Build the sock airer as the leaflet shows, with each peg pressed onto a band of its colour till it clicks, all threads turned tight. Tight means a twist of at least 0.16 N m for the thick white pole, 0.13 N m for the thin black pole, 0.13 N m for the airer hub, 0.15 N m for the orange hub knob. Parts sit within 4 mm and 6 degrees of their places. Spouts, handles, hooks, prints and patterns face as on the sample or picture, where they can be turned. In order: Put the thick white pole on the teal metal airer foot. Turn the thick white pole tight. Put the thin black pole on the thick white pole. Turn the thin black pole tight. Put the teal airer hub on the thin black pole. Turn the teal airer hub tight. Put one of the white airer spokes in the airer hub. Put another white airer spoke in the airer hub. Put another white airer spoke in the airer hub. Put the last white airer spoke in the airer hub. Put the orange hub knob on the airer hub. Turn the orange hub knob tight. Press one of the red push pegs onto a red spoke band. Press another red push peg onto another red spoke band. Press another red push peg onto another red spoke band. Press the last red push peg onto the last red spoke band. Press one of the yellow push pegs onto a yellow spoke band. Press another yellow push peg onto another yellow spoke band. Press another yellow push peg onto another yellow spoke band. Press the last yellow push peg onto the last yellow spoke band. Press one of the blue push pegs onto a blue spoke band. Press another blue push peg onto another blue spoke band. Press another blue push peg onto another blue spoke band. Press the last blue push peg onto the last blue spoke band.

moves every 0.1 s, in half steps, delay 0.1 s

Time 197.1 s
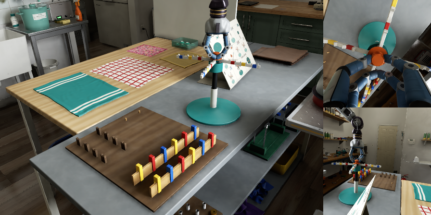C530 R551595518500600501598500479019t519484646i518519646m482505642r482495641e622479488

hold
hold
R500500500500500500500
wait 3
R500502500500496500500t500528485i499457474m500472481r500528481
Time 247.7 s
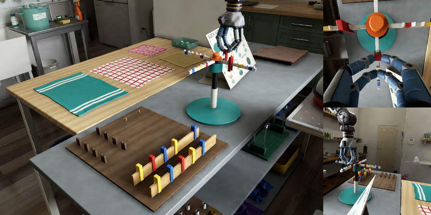C530 R568595538494600496429499570011t518488646i518515646m482505643r482495643e632477493

R499502499i500499500
R500498500t500500499i500500499m500500499r500500499
R500492500t500499499i500500499
R500478500t500496500i500504499m500504500r500496500
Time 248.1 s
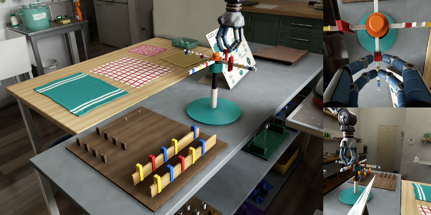C530 R568595537495600496429499570017t519486646i518518646m482507643r482493643e632477492

R500460497t500490501i500508500m500512502r500488502
R494442483t500488501i500511500m500517503r500483503
R483434463m500515503r500484503
R468446431t500495500m500510502r500489502
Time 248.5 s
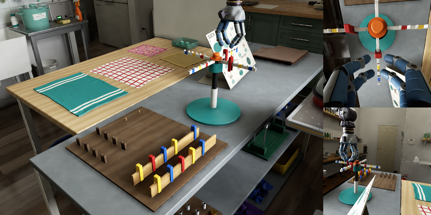C530 R568587536495600497429499570032t519477646i518525646m482517645r482483645e635476489

R453466408500498497500i500500501
R446488392m500503500
R445502388
R445514385499500499500r500499500
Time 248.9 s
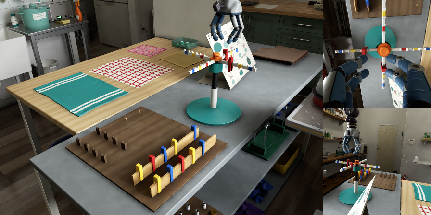C530 R559579519496600497428499570041t519472647i518529647m482527647r482473647e637475483

R444520387500500497500
R445528388
R445534391499498499500
R446538392499498499500
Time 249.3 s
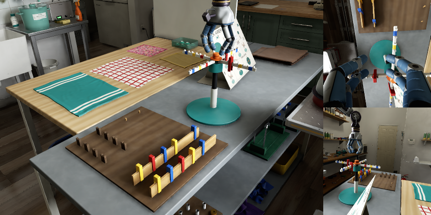C530 R547583495498600498428500570040t519472647i518528647m482528646r482472647e630476479

R446542392
R446546392500500500500
R448550394
R448556397500498500500
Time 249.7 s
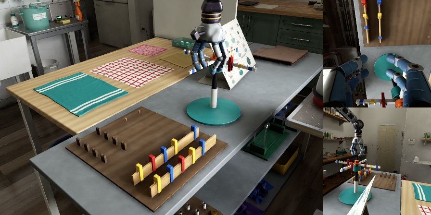C530 R536591472499600498428501569040t519472647i518528647m482528646r482472647e617480474

R451558400500498500500
R451564402
R453568405500500500500
R455576409501498499500
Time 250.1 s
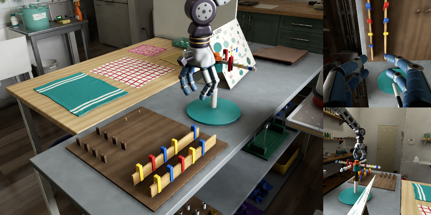C530 R525604451500600499427500569040t519472647i518528647m482528646r482472647e602488465

R458584415
R465592428
R470596442500500503500
R480584463
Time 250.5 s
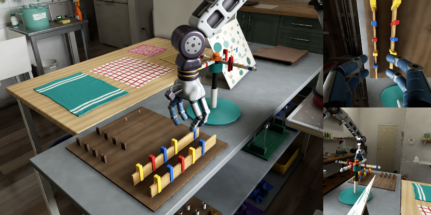C530 R516621433501600500427501568040t519472647i518528647m482528646r482472647e587500454

R492566480
R497536494
hold
hold
